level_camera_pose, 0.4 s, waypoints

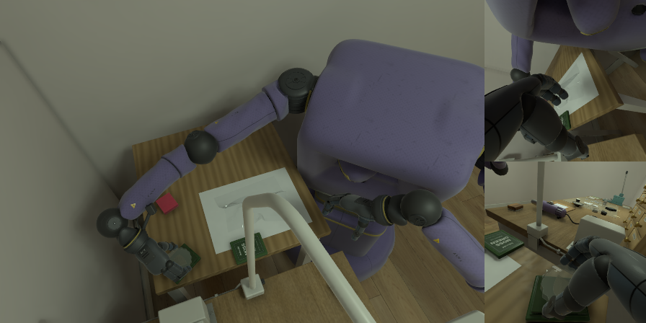R -201 805 272, 43 88 19, 49 -6 -87, 60, tips 17 -3 106, 26 73 107, 7 73 107. L 215 716 332, -35 91 -22, 62 4 -79, 73, tips 17 4 105, 26 -84 106, 7 -84 106. Camera 849, -4 81 59, 100 4 0
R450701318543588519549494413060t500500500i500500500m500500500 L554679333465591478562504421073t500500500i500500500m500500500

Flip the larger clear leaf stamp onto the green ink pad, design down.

R450703318543588519549494413046t500514502i500490499m500495499 Li500499500
